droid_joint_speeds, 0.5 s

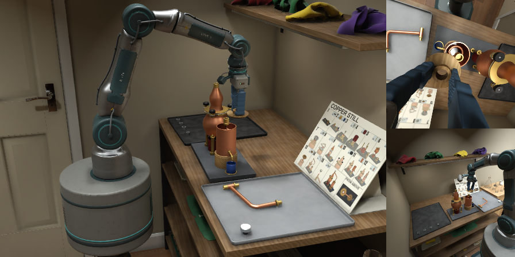R joints 3 13 100 5 67 -2, 524 -4 269, 2 9 -100, 5 99 9, 37. Torso joints 152. Base. Camera -52 -1566 825, 23 90 -36, 97 -26 -2

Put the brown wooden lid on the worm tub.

[0.00, 0.01, 0.02, 0.00, -0.02, 0.00, 0.72, 0.000, 0.000, 0.000, 0.000]
